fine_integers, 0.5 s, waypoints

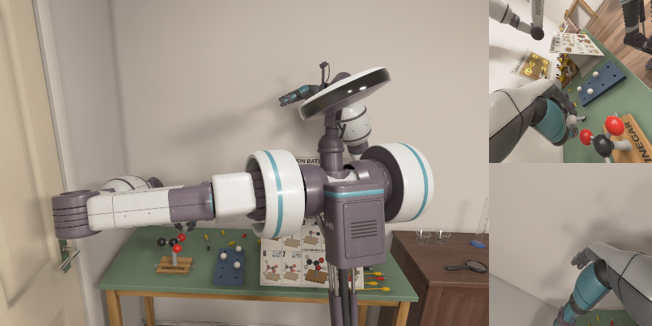R 619 -55 710, 24 89 -38, 94 -31 -13, 119, tips 21 -14 152, 30 130 154, 6 130 155. L 562 390 192, 41 -6 -91, 6 100 -4, 14, tips 22 -40 153, 35 -77 155, 9 -72 154. Base. Camera -761 471 926, 92 -24 -32, -25 -97 1
61892,-5510,71034,-17815,-11746,-10741,11900,2130,-1359,15191,2993,12956,15361,575,13024,15452,56241,39003,19165,690,27125,-675,1412,2185,-3962,15278,3497,-7656,15477,881,-7171,15384,0,0,0

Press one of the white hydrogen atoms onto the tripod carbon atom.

61922,-5522,71027,-17800,-11744,-10738,11900,2124,-1353,15192,2996,12954,15362,572,13023,15453,65472,46632,15285,-1092,32310,3161,1,2508,-7174,14063,3069,-5750,14775,770,-5763,14707,5,-1,-1
